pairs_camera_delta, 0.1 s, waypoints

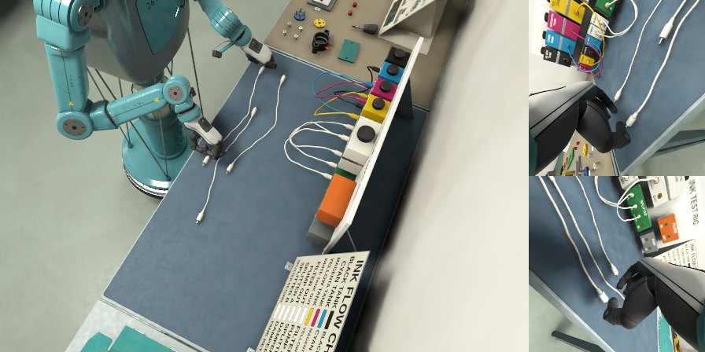R -174 -59 1189, -22 70 68, 90 41 -14, 11, tips 18 29 107, 18 66 107, 6 43 74. L -6 -378 1351, 10 10 99, -91 -40 13, 11, tips 18 -29 107, 17 -65 108, 7 -43 74. Base. Camera 1088, 6 -43 -90

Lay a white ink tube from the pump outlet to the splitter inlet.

R: rotation rx=+0.1 ry=+0.7 rz=-0.2 grip=+1 thumb thumb_x=+0 thumb_y=-1 thumb_z=+0 index index_x=+0 index_y=+1 index_z=+0 middle middle_x=+0 middle_y=+0 middle_z=+0 | L: position x=+0 y=+1 z=+2 rotation rx=-0.5 ry=-0.1 rz=+0.4 grip=+1 thumb thumb_x=+0 thumb_y=+0 thumb_z=+0 index index_x=+0 index_y=-1 index_z=+0 middle middle_x=+0 middle_y=+0 middle_z=-1 | base forward=+1 left=+0 turn_left=+0.0
